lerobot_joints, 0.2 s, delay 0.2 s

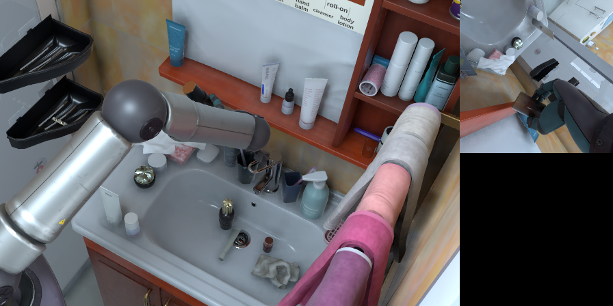R joints -5 61 -2 72 68 72 120, 639 245 465, 49 85 -21, -78 31 -53, 36, tips 15 21 124, 24 72 125, 6 72 125, -10 42 56, -22 41 51. Torso joints 938. Camera 113 -543 1542, 37 47 -80, 82 -57 4
{"j1.pos": -5.3, "j2.pos": 60.5, "j3.pos": -2.0, "j4.pos": 72.5, "j5.pos": 68.2, "j6.pos": 72.4, "j7.pos": 120.0, "grip.pos": 37, "thumb_x.pos": 14.9, "thumb_y.pos": 21.0, "thumb_z.pos": 124.2, "index_x.pos": 23.9, "index_y.pos": 71.8, "index_z.pos": 125.1, "middle_x.pos": 6.3, "middle_y.pos": 71.7, "middle_z.pos": 125.2, "ring_x.pos": -10.1, "ring_y.pos": 42.4, "ring_z.pos": 56.0, "little_x.pos": -21.7, "little_y.pos": 41.4, "little_z.pos": 51.3, "t1.pos": 937.8}

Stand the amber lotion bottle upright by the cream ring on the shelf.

{"j1.pos": -7.0, "j2.pos": 67.2, "j3.pos": 3.8, "j4.pos": 61.4, "j5.pos": 77.8, "j6.pos": 73.5, "j7.pos": 138.6, "grip.pos": 22, "thumb_x.pos": 17.0, "thumb_y.pos": 43.4, "thumb_z.pos": 118.3, "index_x.pos": 22.6, "index_y.pos": 60.6, "index_z.pos": 122.3, "middle_x.pos": 5.4, "middle_y.pos": 59.1, "middle_z.pos": 121.3, "ring_x.pos": -10.2, "ring_y.pos": 42.6, "ring_z.pos": 55.7, "little_x.pos": -21.0, "little_y.pos": 40.5, "little_z.pos": 52.1, "t1.pos": 937.5}
